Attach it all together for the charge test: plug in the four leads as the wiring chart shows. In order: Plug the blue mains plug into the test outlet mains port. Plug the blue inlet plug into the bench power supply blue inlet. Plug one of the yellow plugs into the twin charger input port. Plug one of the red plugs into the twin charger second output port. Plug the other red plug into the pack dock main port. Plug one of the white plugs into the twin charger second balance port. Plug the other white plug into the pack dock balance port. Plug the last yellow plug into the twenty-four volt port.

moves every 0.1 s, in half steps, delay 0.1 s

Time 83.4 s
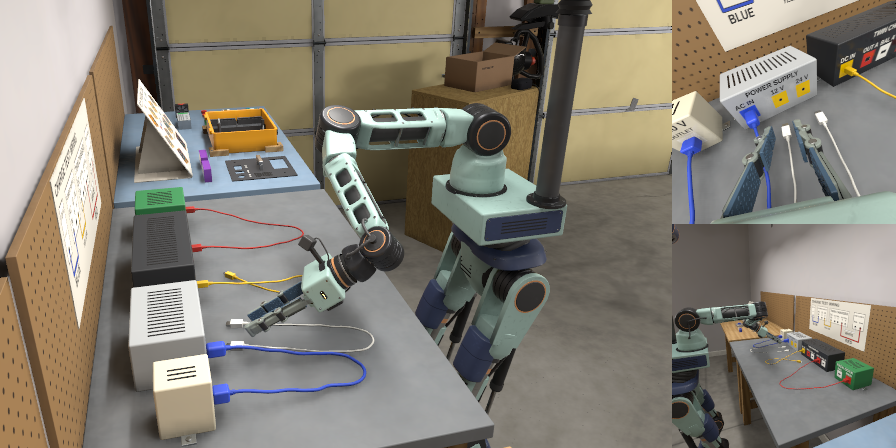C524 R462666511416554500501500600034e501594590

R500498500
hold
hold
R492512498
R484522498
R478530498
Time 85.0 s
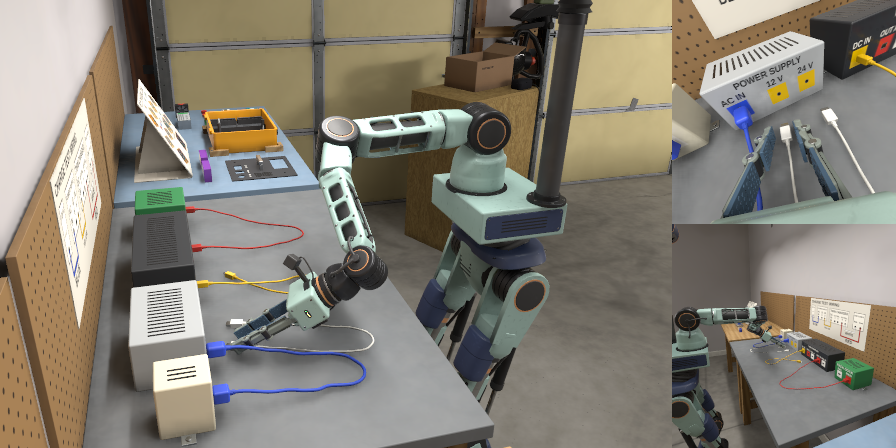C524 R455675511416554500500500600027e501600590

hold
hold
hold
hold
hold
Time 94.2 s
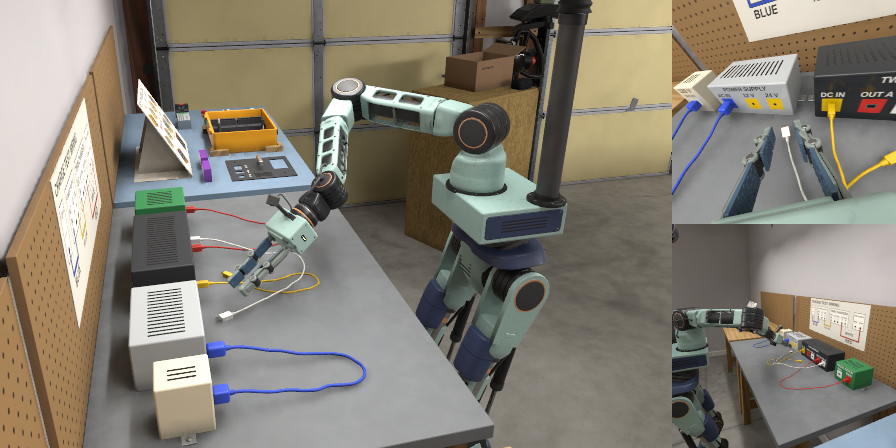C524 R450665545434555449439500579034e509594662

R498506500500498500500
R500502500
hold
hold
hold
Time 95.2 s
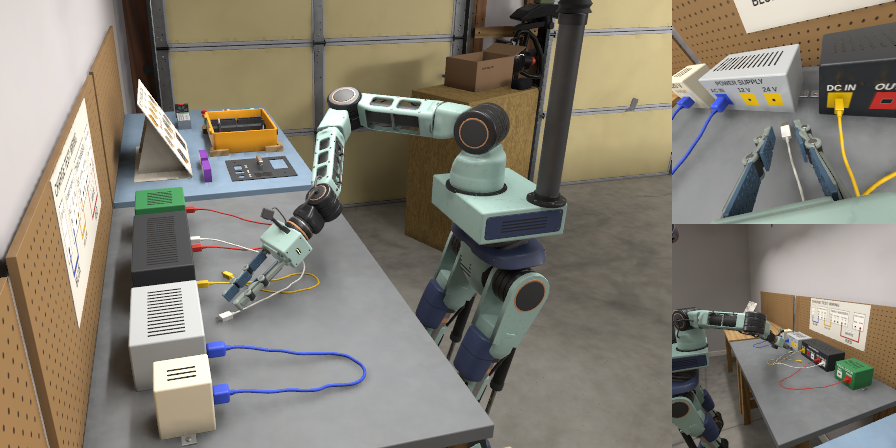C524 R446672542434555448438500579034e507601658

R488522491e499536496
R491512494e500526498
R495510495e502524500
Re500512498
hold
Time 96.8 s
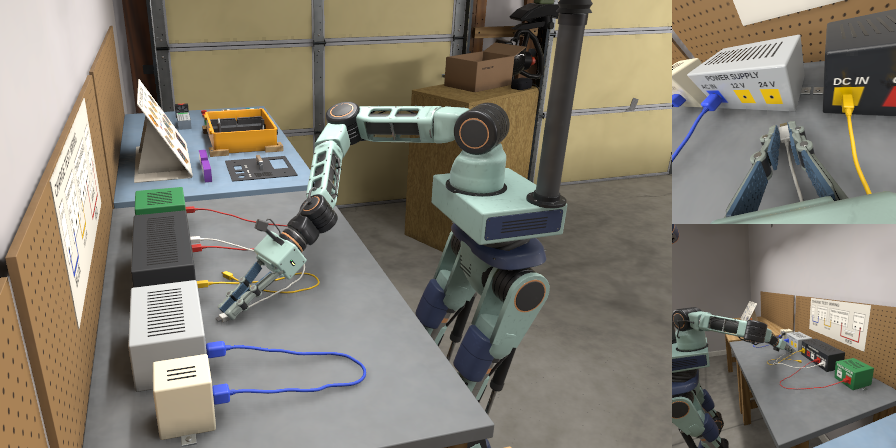C524 R444675540434555449438500579017e507606658

R501414546500506500500
R497414569500508500500e534424552
R493424591500510500500e549432566
R490438605500510500500e560436571
R486452612500510500500e567444569
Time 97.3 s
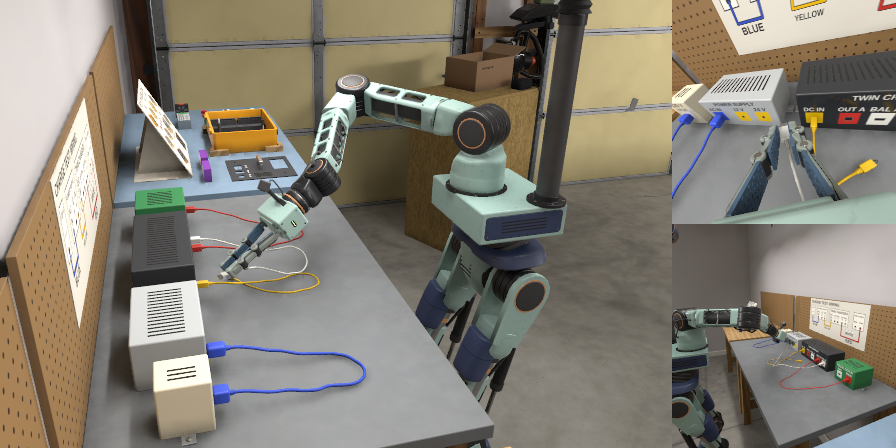C524 R444654558430554453444500583017e518586673

R485466616500510500500e571454563
R483474617500512500500e572458557
R482480619500512500500e572464551
R480488619500510500500e569474544
R478494620500510500500e567476538
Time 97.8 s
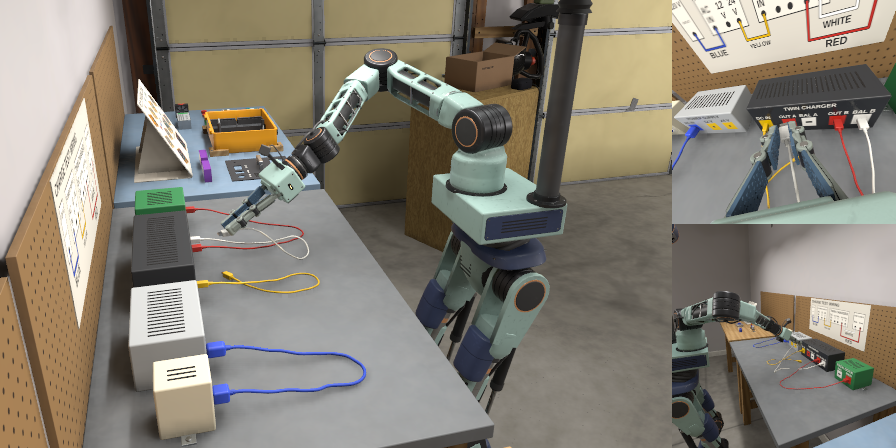C524 R440646590426554461453500588017e537575688

R476500620500510500500e561478530
R474504619500510500500e552482523
R472510619500512500500e541490519
R469516616500512500500e530496514
R461524614502512500500e516506510
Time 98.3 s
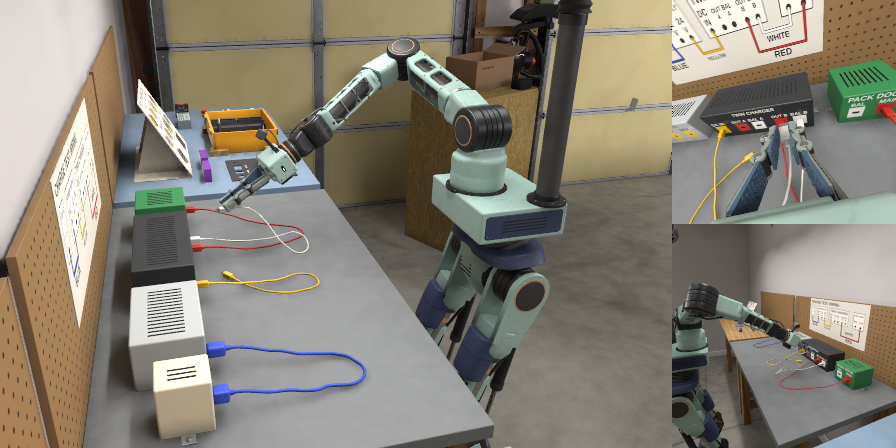C524 R432647623423554468462501592017e550571694

R456534608502512500500e504514507
R448544598500512498500e488534505
R441552584500510500500
R444554558502510500500
R453550531502508500500
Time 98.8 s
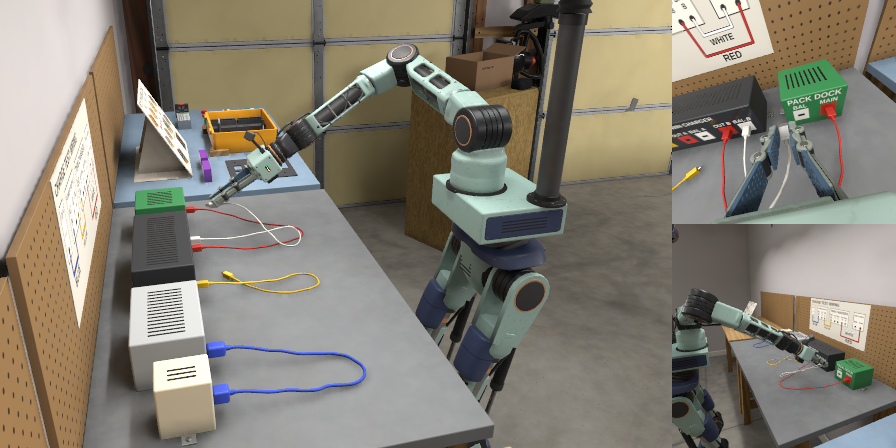C524 R419658650420555475471501596017e546580695

R464540512502506500500
R473530501500504500500
R484518498
R493510496
R496504499
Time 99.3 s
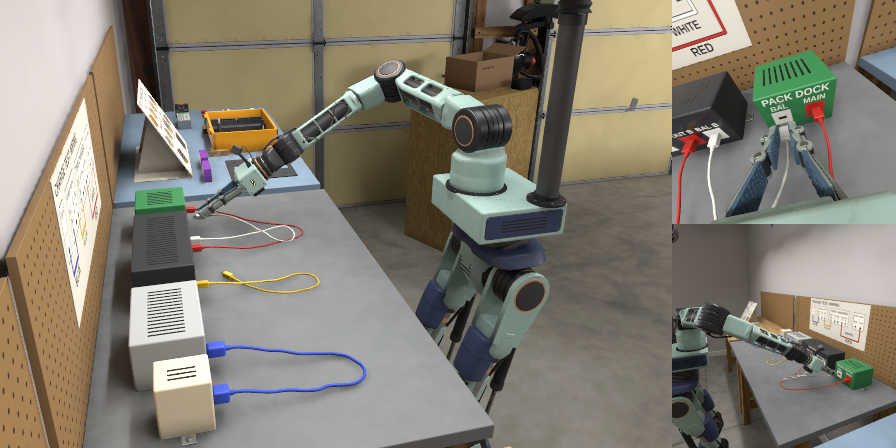C524 R411666652419555478474500597017e541587693

hold
hold
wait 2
R494500499
R490500498
R490500498502498500500
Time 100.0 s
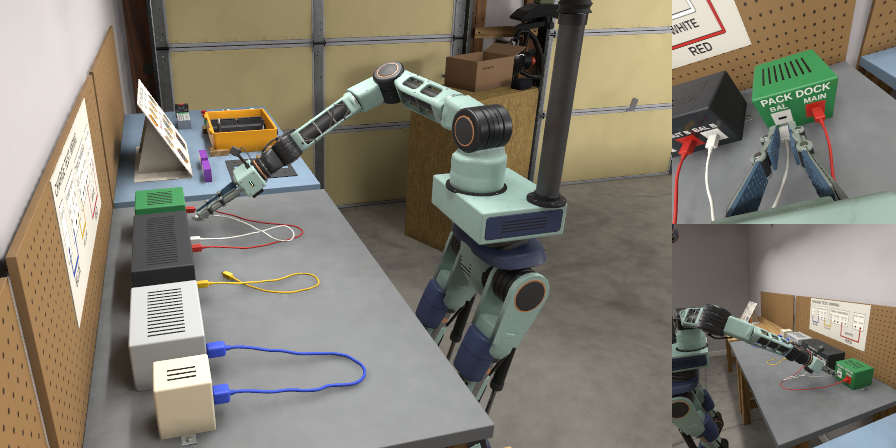C524 R410667652419555478474500597017e539587692

R492500498
R492500498
R490500498
R488500497
R488498497
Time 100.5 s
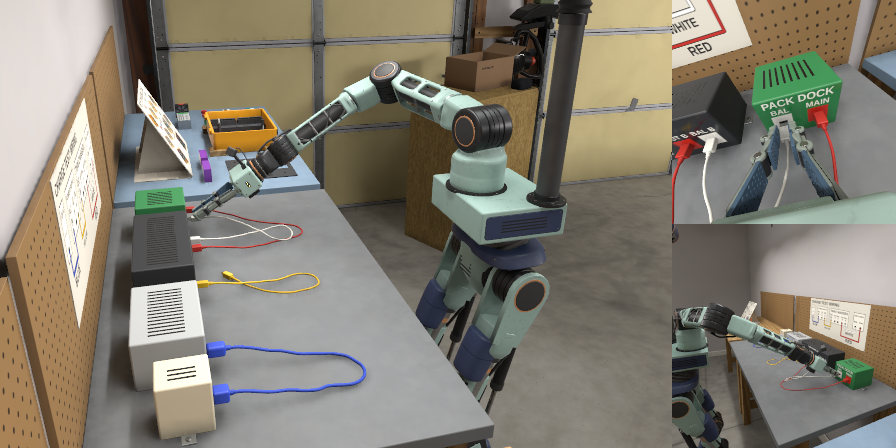C524 R407667651419555478473499596017e537587691

R486498497
R484500496
hold
hold
R484500496
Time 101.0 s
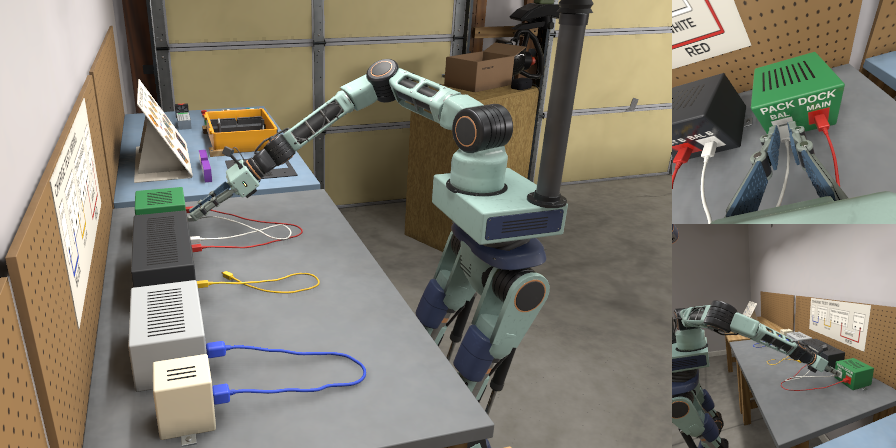C524 R406667651420555478473499596017e535585689

R481500495
R479500493
R483500494
hold
R483500496
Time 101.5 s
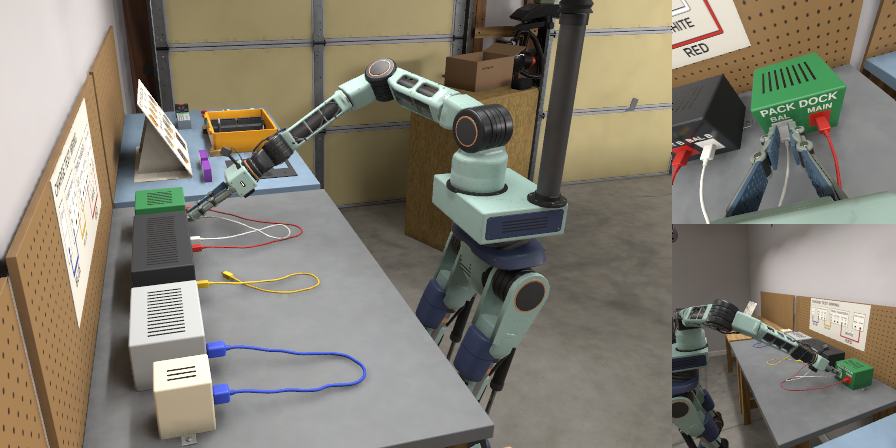C524 R405667650420556478473499596017e534584688

hold
hold
R487500495
R493500496
R498500500499500504500
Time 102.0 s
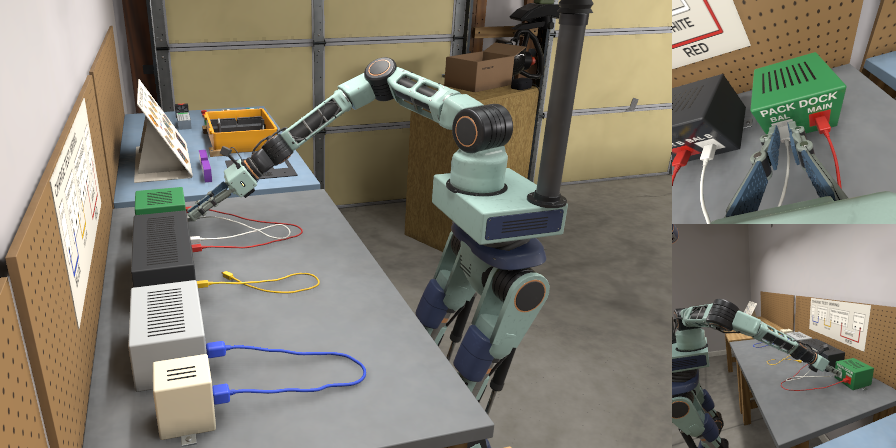C524 R405667650420556479474499596017e534585688

R504500501
R504500499
hold
hold
R504498499500500500521
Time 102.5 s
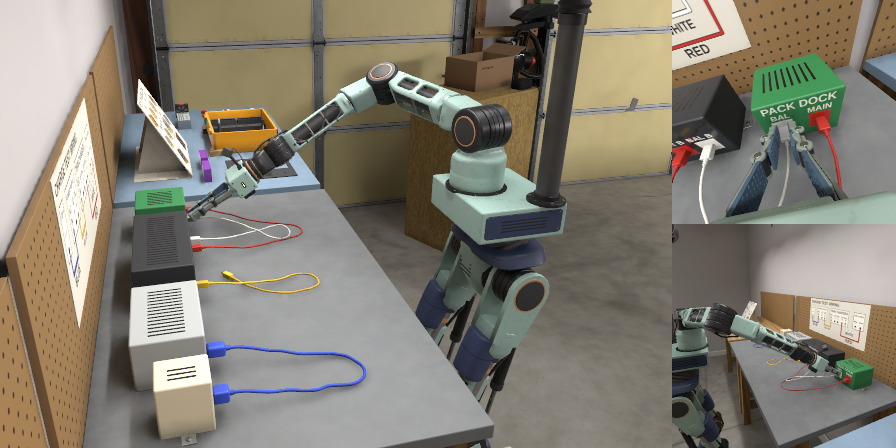C524 R405667650419554478474499596017e536587690

hold
hold
hold
R500502500
hold
hold
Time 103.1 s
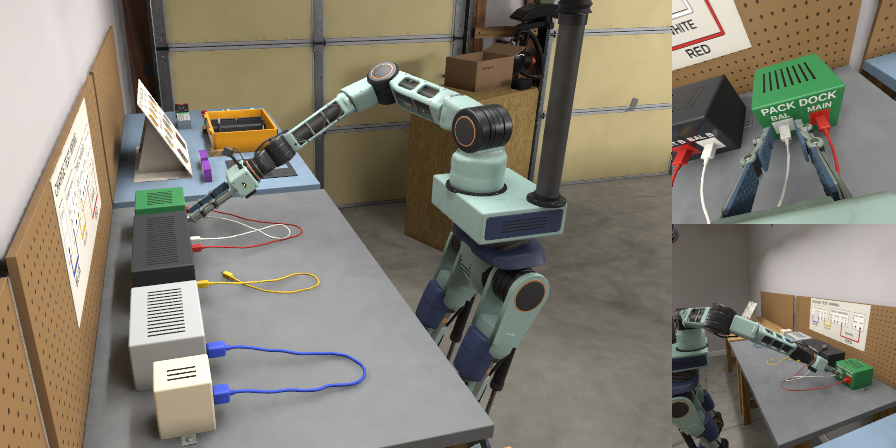C524 R405667650419554479474499597038e536587690

hold
R508482502
R516462502500500498491
R528456488502506490500
R537464466503512480500
R544476441506520468500e468372422
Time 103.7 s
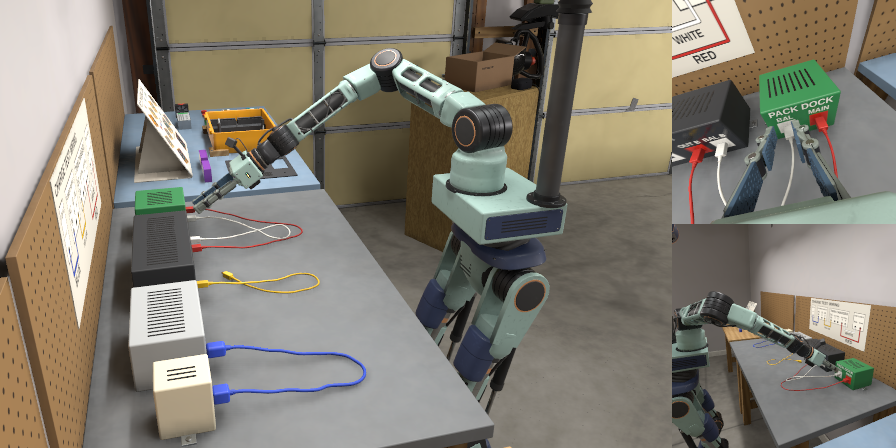C524 R411658647422560483478500598029e537572687

R549486430506528460500e452362381
R550490416504534460500e450382365
R550490408504536462500e458420380
R553496398500538467500e461456401
R555500388498540475500e461476410
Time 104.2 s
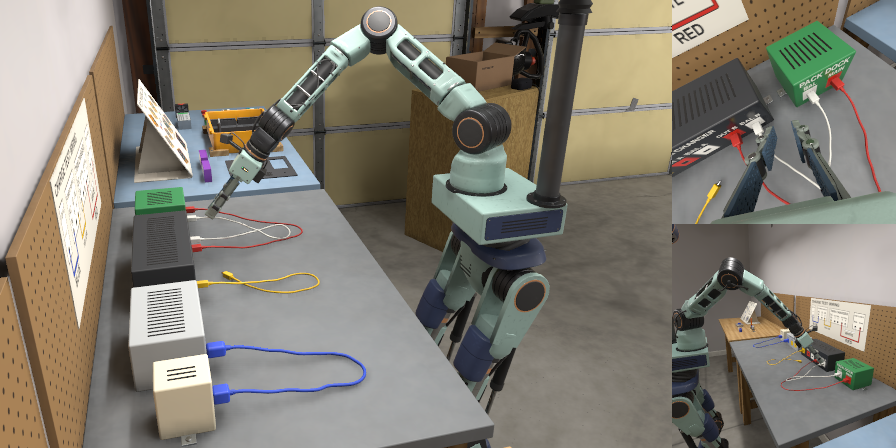C524 R424655624444583505509501600029e526547658

R551504387501540488500e463484408
R549506387504542501500e463490400
R547508388506540516500e460500389
R544512393512538526500e456514380
R537516402517536531500e453536368
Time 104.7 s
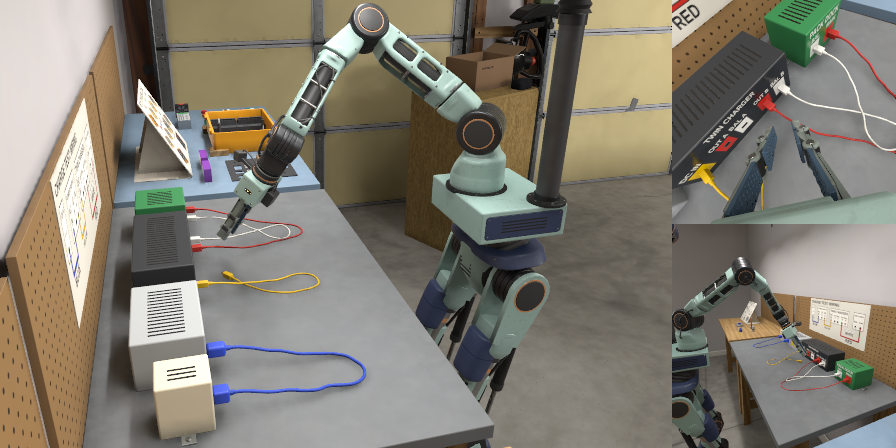C524 R438657594445578528545500589029e516546629

R530520413519534532500e456556365
R524520432518526527500e466562382
R519520451517518523500e477558405
R512522470513514516500
R507524481508508508500
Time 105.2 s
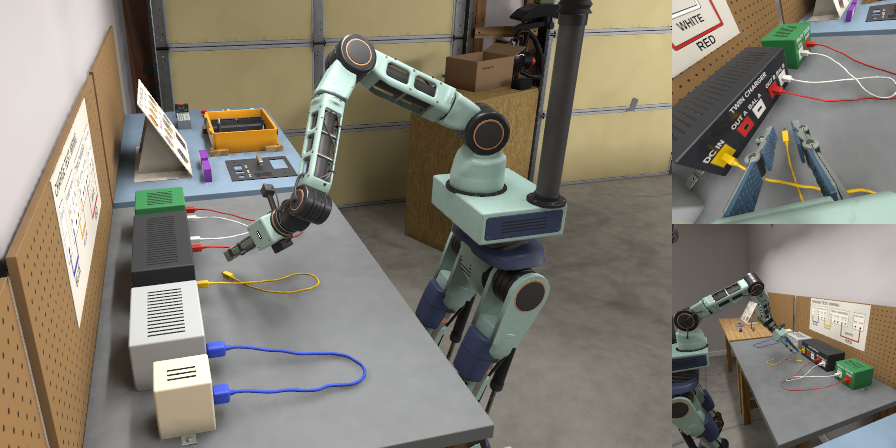C524 R444662577437558552564500577029e508561600

R502520492503504505500
R499514498
hold
hold
hold
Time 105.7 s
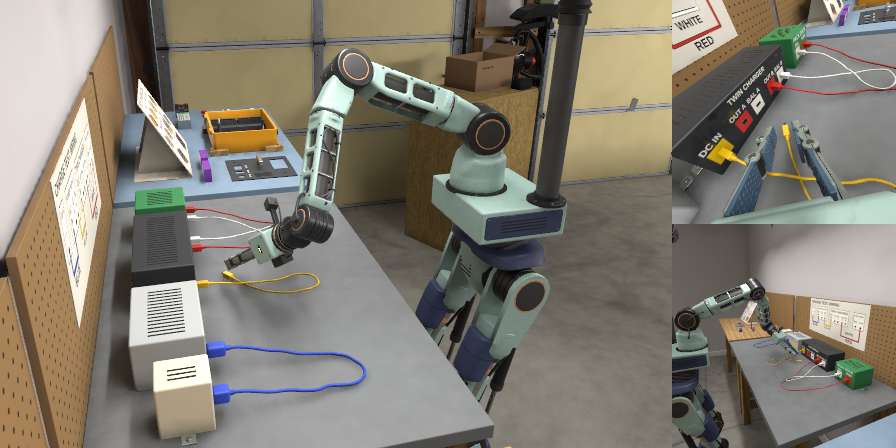C524 R444665576437556554565500576029e507564597

hold
hold
R490518508
R478536515
R477540517
R482532514
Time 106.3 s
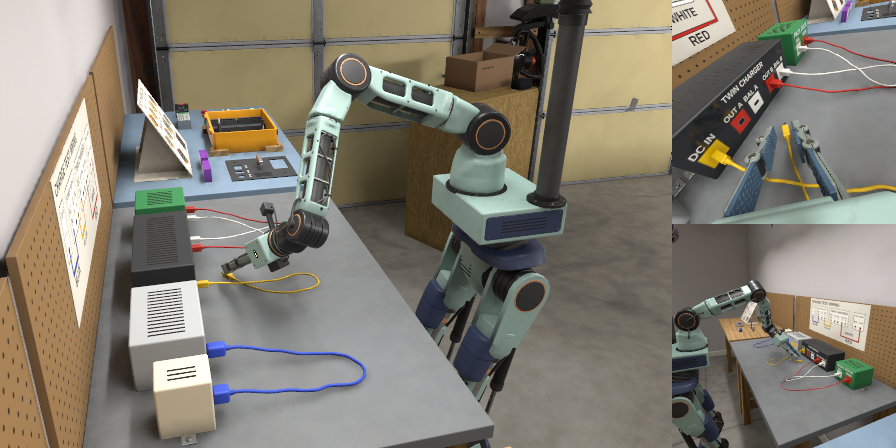C524 R440671579437556554566500575029e505569597

R487522509
R492514508e492516506
R495506505
hold
hold
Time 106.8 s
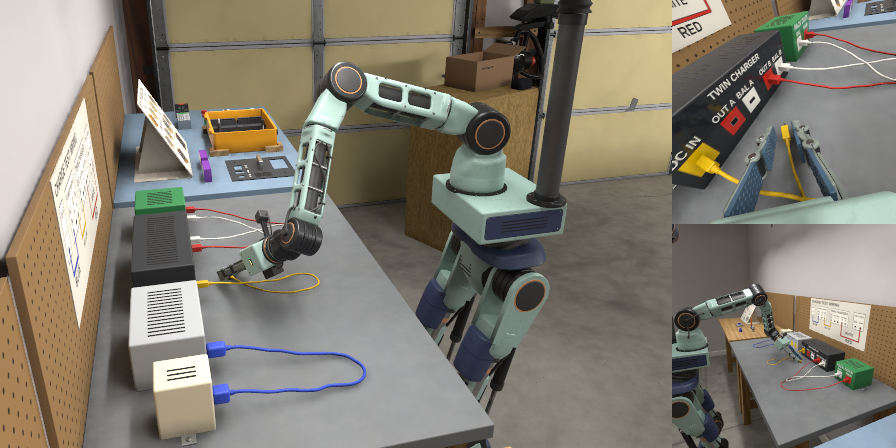C524 R438675580437556554565500576029e504572598

R502500500500500500471
hold
R500500500
hold
hold
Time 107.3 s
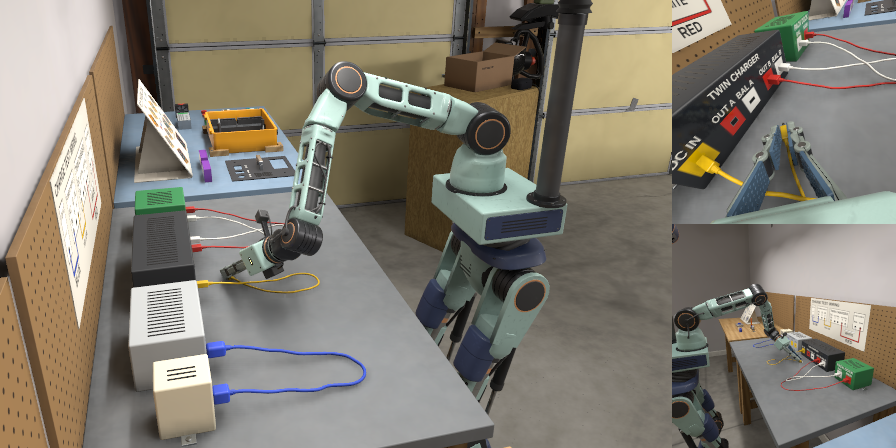C524 R438675580437556554565500576012e504572598

hold
hold
hold
R501474496500494500500
R501448488500488500500
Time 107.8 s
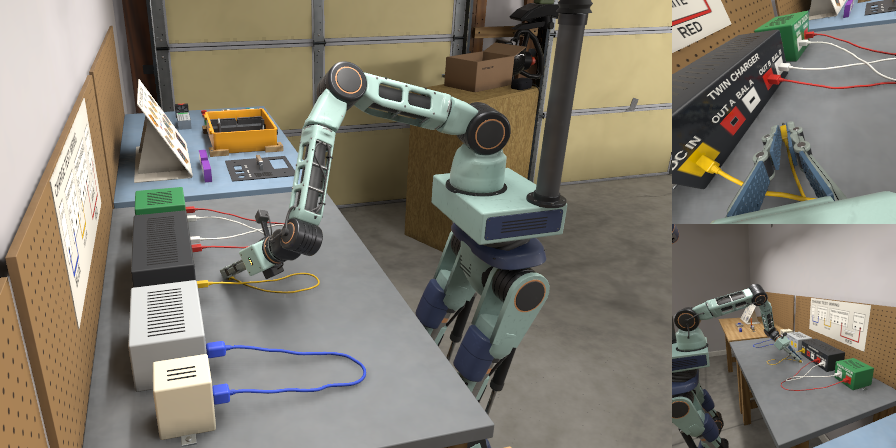C524 R438673580436556553564500577012e504570599

R504436476500478498500
R507440463500470498500e524440520
R513448450500466500500e524446519
R515458440500464500500e522456510
R517470432500464500500
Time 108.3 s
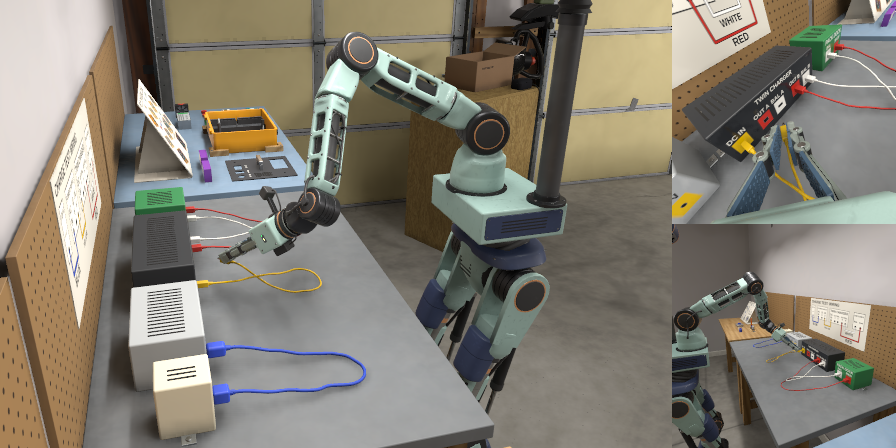C524 R441658569424556533540500592012e510554603

R518480428500464500500
R517488426500464500500
R517496424500464500500e507490498
R515504425498464500500e500502500
R510512426498464500500e496508499
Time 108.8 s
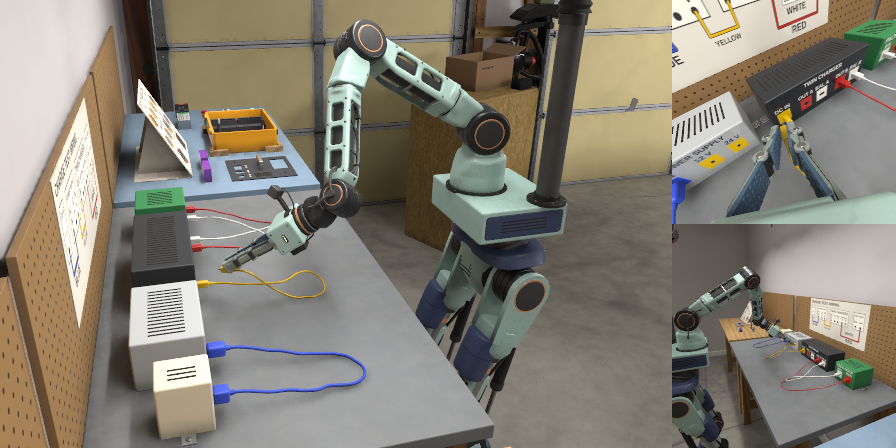C524 R446655548417556506507500600012e513550601

R506522427498464500500e490516498
R501530430500464500500e486522498
R495532447500470500500
R492532465498476500500
R489528479498484500500
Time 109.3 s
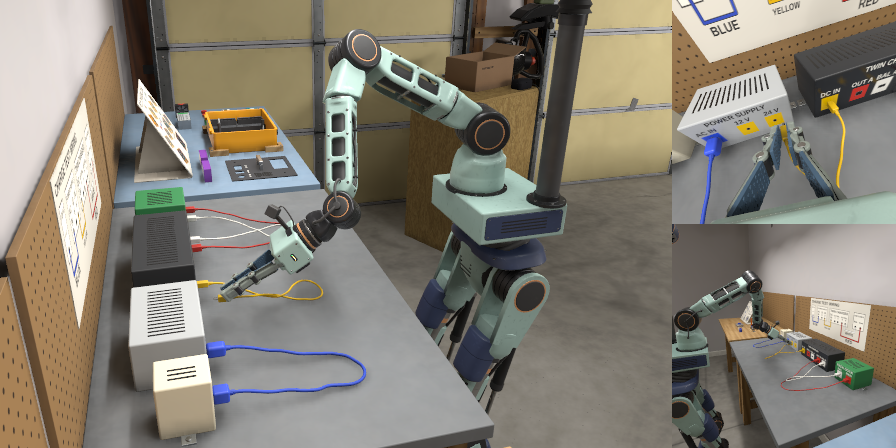C524 R445663532419556482478500598012e510556601

R488524489498490500500
R491516494
R494510499
hold
R500502502
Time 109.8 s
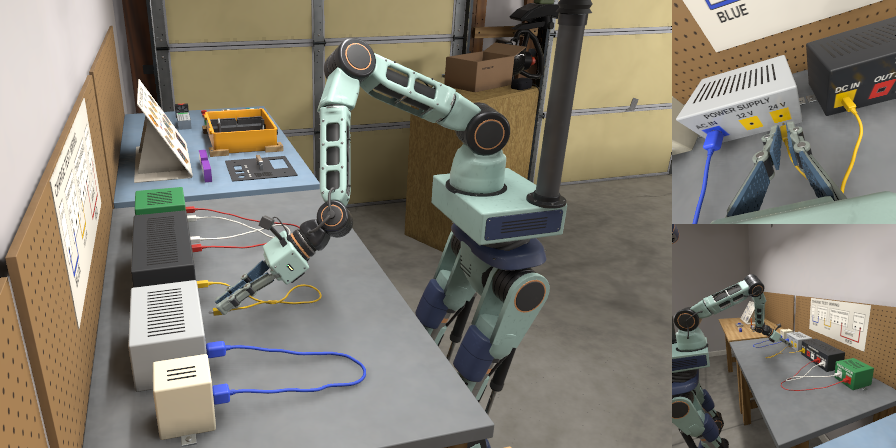C524 R443667530420556478474500597012e508560601

hold
hold
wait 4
R495498497
R489498493
R489498493
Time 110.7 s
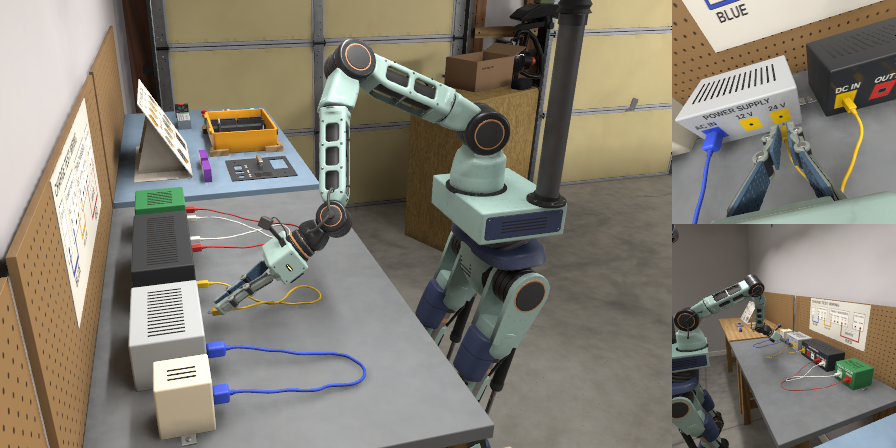C524 R442666530420556478474500597012e508560601

R491498494
R491498496500498500500
R491498496
R488500497
R488500497
